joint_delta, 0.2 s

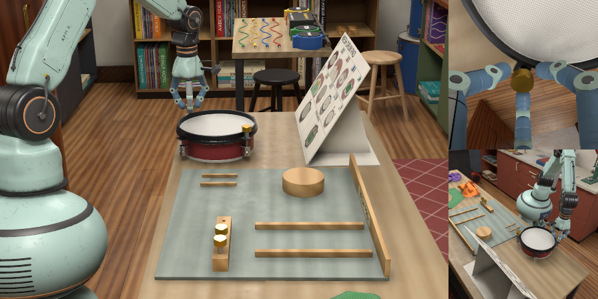R joints 37 28 91 7 54 -167, 420 -316 955, 2 0 -100, -59 80 -1, 31, tips 0 -24 146, 21 12 146, -21 12 147. Torso joints 249. Base. Camera -1341 -509 1538, 92 5 -38, 4 -100 -3

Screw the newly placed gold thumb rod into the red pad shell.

R500500500500500499499t500502500i498499500m502499500 B500500500
